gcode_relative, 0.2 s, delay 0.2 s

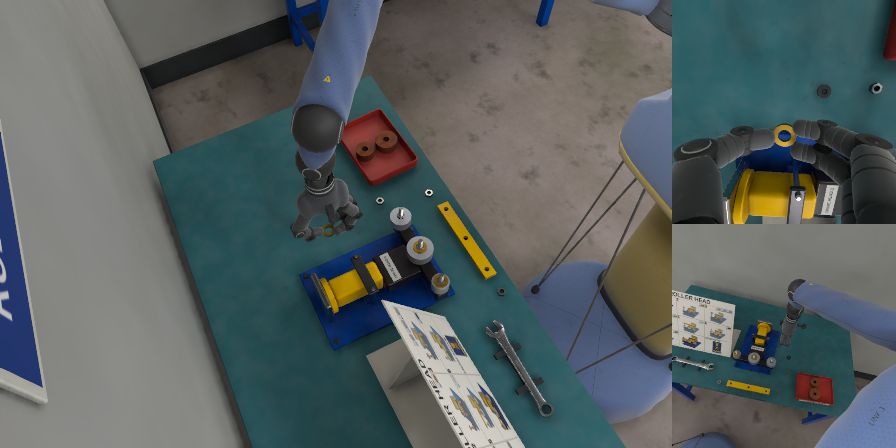R 790 -278 85, 1 0 -100, -100 -6 -1, 19, tips 0 -22 159, 15 19 160, -15 19 161. Base. Camera 909 352 1182, -11 -50 -86, -93 35 -8

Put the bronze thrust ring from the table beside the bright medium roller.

G91 G1 X-39.5 Y8.5 Z17.1 A0.0 B0.0 C0.0 S3.8
